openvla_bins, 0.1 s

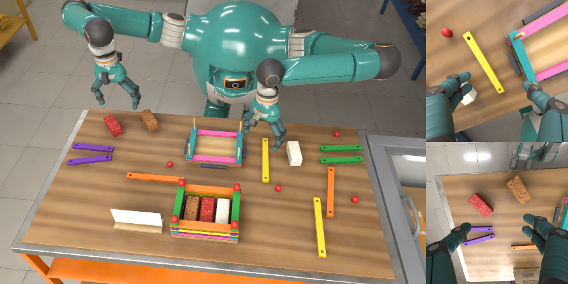R -292 -124 1034, 0 67 74, 99 8 -7, 90, tips 0 -54 145, 12 53 147, -12 52 146. L 148 -16 1020, 1 68 73, -80 -43 42, 89, tips 0 54 146, 12 -53 147, -12 -52 147. Base. Camera 839, 0 -67 -74

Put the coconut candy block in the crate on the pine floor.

128 128 128 128 128 128 181 128 128 128 128 128 128 128 128 128 138 129 127 128 144 147 181 128 128 128 128 128 128 128 128 128 128 128 128
